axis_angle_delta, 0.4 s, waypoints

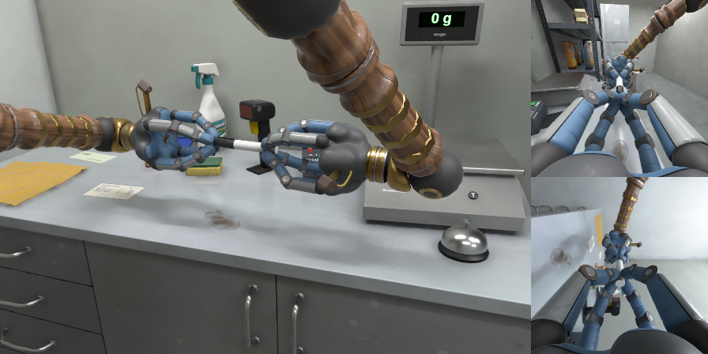R 775 16 178, -1 100 1, 69 0 72, 11, tips 0 -14 178, 15 1 178, -1 16 178, -15 -1 178. L 775 155 176, 0 -100 4, -71 3 70, 3, tips 0 11 177, 12 0 177, 0 -12 178, -13 0 177. Camera 82 -337 430, 82 44 -36, 46 -89 -3

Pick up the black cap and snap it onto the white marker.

right position: 0.0 0.1 0.1; rotation: 0.46 -0.84 -0.27 0.1; gripper: 0.0; thumb: 0.2 2.2 -1.4; index: -3.2 -0.1 -2.2; middle: 0.1 -3.1 -2.2; ring: 3.1 0.0 -2.2
left position: -0.1 0.0 0.2; rotation: 1.00 0.02 -0.03 2.4; gripper: 0.3; thumb: 0.0 0.1 0.0; index: -0.2 0.0 0.0; middle: 0.0 0.1 -0.1; ring: 0.1 0.0 0.0
